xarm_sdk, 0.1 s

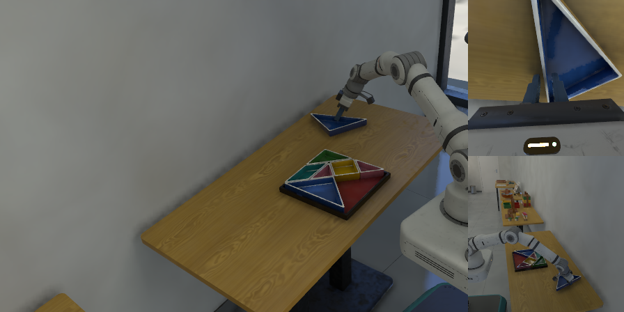R 801 -214 32, 38 21 -90, -47 88 1, 20. Base. Camera -555 1165 1127, 72 -44 -54, -59 -80 -14
arm.set_servo_cartesian([801.5, -214.3, 31.8, 179.6, 25.5, -152.0])
arm.set_gripper_position(153)
base.move(0.0, 0.0, 0.0)

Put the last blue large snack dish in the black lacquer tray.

arm.set_servo_cartesian([801.7, -213.8, 29.7, 179.6, 25.5, -152.0])
base.move(0.2, 0.0, 0.0)
